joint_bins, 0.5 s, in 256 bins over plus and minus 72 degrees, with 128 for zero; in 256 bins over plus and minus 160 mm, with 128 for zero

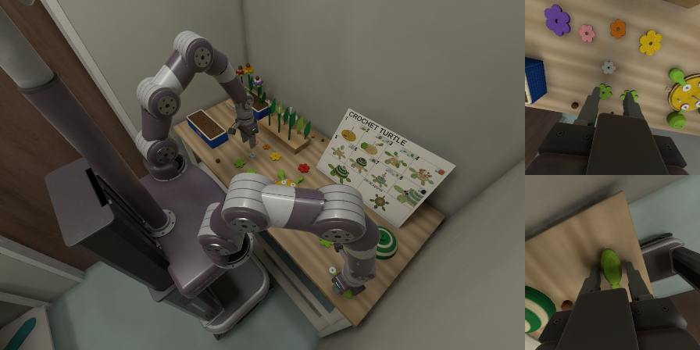R joints 50 29 48 85 0 17 53, 292 -461 17, 1 -1 -100, -98 22 -1, 48. L joints 2 25 24 106 0 25 0, 418 201 122, 1 0 -100, 4 -100 0, 44. Torso joints 749. Base. Camera -6 -453 876, 37 49 -79, 76 -64 -4

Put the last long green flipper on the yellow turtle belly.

128 129 128 127 128 128 128 61 128 128 128 128 128 128 128 118 128 128 128 128
